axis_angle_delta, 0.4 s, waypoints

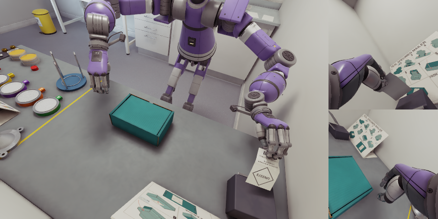R 681 -134 976, 9 5 -99, 87 48 10, 19, tips 15 29 124, 21 63 125, 4 63 125, -13 63 122. L 672 464 979, 83 30 -48, -45 -16 -88, 0, tips 15 -40 123, 20 -51 125, 4 -52 125, -12 -49 121. Base. Camera 1008 247 1378, -63 -25 -74, -44 89 8

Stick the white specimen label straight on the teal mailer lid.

right position: 0.0 0.0 0.0; gripper: 1.3; thumb: 0.0 0.6 0.0; index: 0.0 -0.2 0.0; middle: 0.0 -0.1 0.0; ring: 0.0 0.0 0.0
left position: -0.2 0.0 0.8; rotation: -0.14 0.27 -0.95 0.1; thumb: 0.1 -0.9 -0.3; index: 0.0 0.6 -0.2; middle: 0.0 0.2 -0.1; ring: 0.0 0.1 0.0
base: 0.0 0.0 0.0
